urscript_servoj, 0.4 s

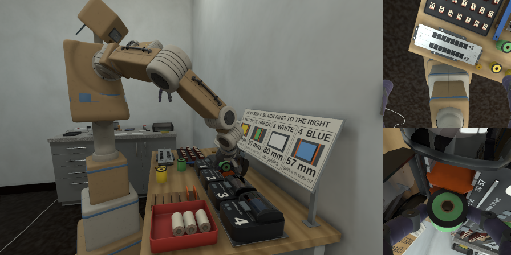R joints 62 74 -104 73 -13 35 -61, 408 -469 87, 46 54 -71, -88 36 -30, 40, tips 0 -28 146, 0 28 146. L joints 132 -12 -108 80 -70 45 -87, 347 -4 363, 0 0 -100, 0 -100 0, 126, tips 0 75 146, 0 -74 147. Torso joints 608. Base. Camera -91 -974 367, 54 83 -16, 84 -55 -1
servoj([1.0760, 1.2974, -1.8181, 1.2680, -0.2223, 0.6159, -1.0636]) # right
rq_move(175) # right
set_thumb([0.000, -0.028, 0.146]) # right
set_index([0.000, 0.028, 0.146]) # right
servoj([2.2983, -0.2144, -1.8910, 1.3891, -1.2149, 0.7771, -1.5109]) # left
rq_move(0) # left
set_thumb([0.000, 0.075, 0.146]) # left
set_index([0.000, -0.074, 0.147]) # left
set_torso([0.608])
set_base([0.000, 0.000, 0.0000])

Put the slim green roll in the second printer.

servoj([1.0613, 1.2489, -1.8200, 1.1861, -0.2265, 0.6647, -1.0505]) # right
rq_move(204) # right
set_thumb([0.000, -0.017, 0.143]) # right
set_index([0.000, 0.011, 0.142]) # right
set_base([0.000, 0.000, 0.0001])
